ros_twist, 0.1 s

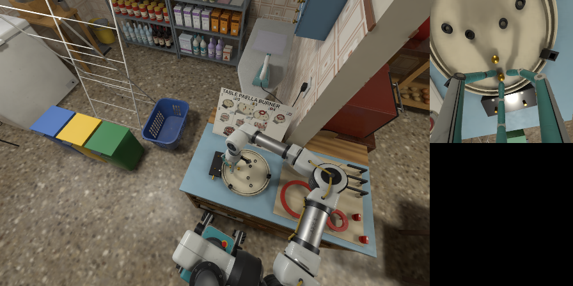R 464 114 848, -2 -1 -100, -83 55 1, 27, tips 0 -20 199, 18 10 200, -17 10 199. Base. Camera 109 27 1798, 42 23 -88, 47 -88 0

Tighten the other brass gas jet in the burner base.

twist: {linear: {x: 0.002, y: -0.004, z: 0.067}, angular: {x: 0.00, y: 0.01, z: 0.13}}
gripper: {position: 0.027}
thumb: {thumb_x: 0.000, thumb_y: 0.000, thumb_z: 0.000}
index: {index_x: 0.000, index_y: 0.000, index_z: 0.000}
middle: {middle_x: 0.000, middle_y: 0.000, middle_z: 0.000}
cmd_vel: {linear: {x: 0.000, y: 0.000}, angular: {z: 0.00}}
